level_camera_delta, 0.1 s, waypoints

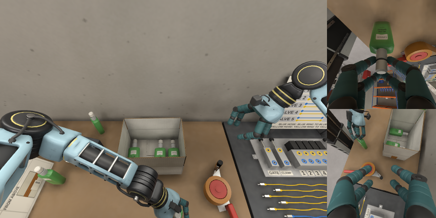R 249 409 269, -49 86 -13, -26 0 97, 40, tips 19 -28 131, 19 28 131, -19 28 131, -19 -28 131. L 57 601 50, 50 82 -27, 47 0 88, 19, tips 19 18 130, 19 -17 131, -19 -6 130, -19 5 130. Base. Head 0 49. Camera 756, 0 75 66, 100 0 0

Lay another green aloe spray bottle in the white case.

R500500500501500500499t500500500i500500500m500500500r500500500 L500480500500500500484t500480491i500532483m500528481r500472481 B500500500 E495499
